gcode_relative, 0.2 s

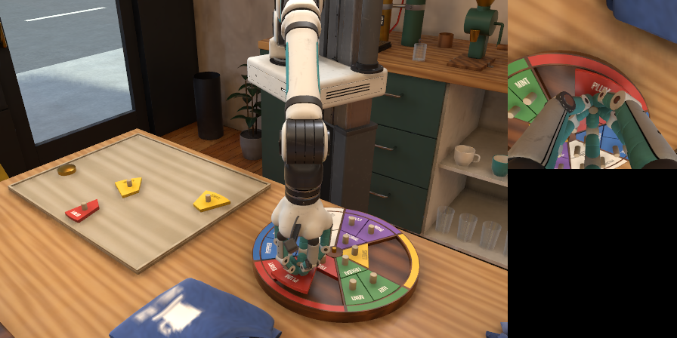R 420 605 65, 0 -1 -100, -12 -99 1, 7, tips 0 -10 147, 11 -3 146, 7 10 147, -7 10 146, -10 -3 146. Base. Camera 803 1179 637, -40 -79 -47, -88 47 -3

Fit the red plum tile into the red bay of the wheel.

G91 G1 X-0.6 Y1.3 Z-6.0 A0.2 B-0.1 C-0.4 S0.0
M100 (thumb) 0.0 -4.7 3.4
M100 (index) 5.0 -2.0 4.0
M100 (middle) 4.3 3.5 5.3
M100 (ring) -2.9 4.0 4.0
M100 (little) -5.0 -2.0 4.0
